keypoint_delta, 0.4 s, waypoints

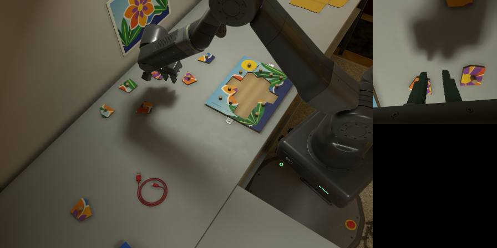R -126 871 780, 9 98 18, -89 0 45, 24. Base. Camera 937, -6 83 55, 100 8 0

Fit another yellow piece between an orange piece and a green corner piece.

R380505498482492555473492514 B500500500
